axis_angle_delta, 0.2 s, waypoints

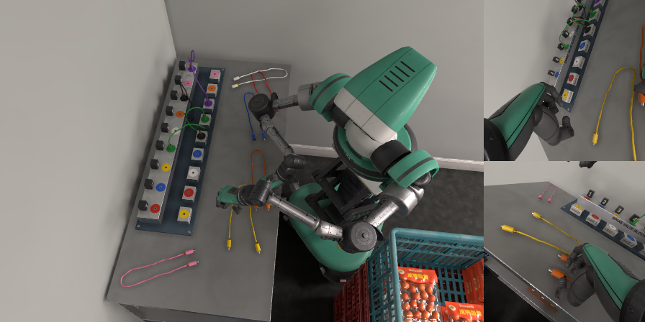R 451 -55 18, 12 25 -96, 89 -45 0, 11, tips 17 28 107, 17 66 108, 7 43 74, -10 40 66, -21 39 59. L 622 -49 176, 25 8 -96, -31 95 0, 11, tips 18 -28 106, 18 -65 108, 6 -44 74, -10 -40 66, -22 -39 60. Base. Camera 846 467 1412, -25 -45 -86, -86 51 -2

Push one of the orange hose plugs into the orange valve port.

right position: -0.1 0.0 -1.0; rotation: -0.81 0.09 0.58 0.5; gripper: 1.1; thumb: 0.0 0.0 0.0; index: 0.0 0.0 0.0; middle: 0.0 0.0 0.0; ring: 0.0 0.0 0.0; little: 0.0 0.0 0.0
left position: 0.0 0.0 0.0; rotation: 0.08 0.16 0.98 0.8; gripper: 1.2; thumb: 0.0 0.1 0.0; index: 0.0 0.0 0.0; middle: 0.0 -0.1 -0.1; ring: 0.0 0.0 0.0; little: 0.0 0.0 0.0
base: 0.0 0.0 0.0
